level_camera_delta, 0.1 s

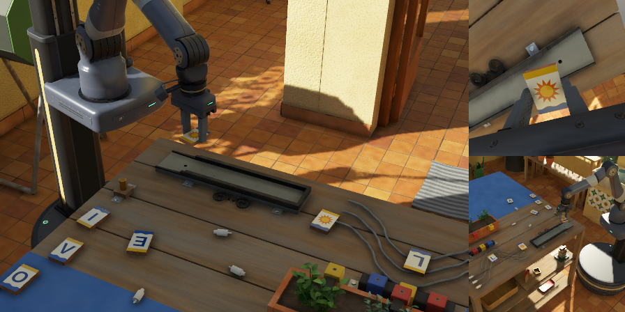R -96 842 1360, 1 100 -1, -75 1 66, 44. Base. Camera 962, 0 56 83, 100 0 0

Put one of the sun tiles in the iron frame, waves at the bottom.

R501500500500500500494 B495471525
